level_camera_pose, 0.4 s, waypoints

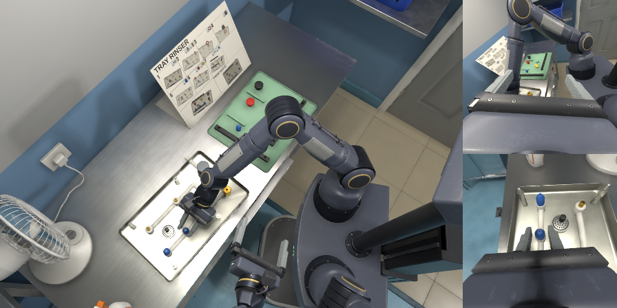R -128 1150 215, -44 68 -59, -80 0 60, 33. L 101 840 146, 28 34 90, 86 34 -39, 110. Camera 1217, 2 92 40, 100 -2 0
R468788304456568441420500560033 L525710286528534590586534461110

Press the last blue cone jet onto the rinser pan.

R468784304456568441420500560033
